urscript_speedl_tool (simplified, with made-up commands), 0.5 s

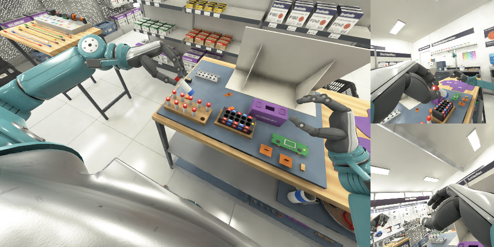R 298 259 221, -88 0 48, 37 -64 67, 34, tips 15 22 124, 24 71 126, 6 71 125. L -24 223 312, 72 55 -42, -69 57 -44, 11, tips 15 -32 124, 24 -57 125, 6 -59 125. Base. Camera 476, 0 82 57, 100 0 0

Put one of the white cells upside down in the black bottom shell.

right: speedl(in_tool([0.000, 0.000, 0.000, 0.00, 0.00, 0.00]), a=5)
right: rq_move(164)
right: set_thumb([0.000, 0.000, 0.000])
right: set_index([0.000, 0.000, 0.000])
right: set_middle([0.000, 0.000, 0.000])
left: speedl(in_tool([0.020, -0.008, 0.017, 0.02, 0.07, 0.02]), a=5)
left: rq_move(255)
left: set_thumb([0.000, 0.000, 0.000])
left: set_index([0.000, 0.000, 0.000])
left: set_middle([0.000, 0.000, 0.000])
set_base([0.000, 0.000, 0.000])
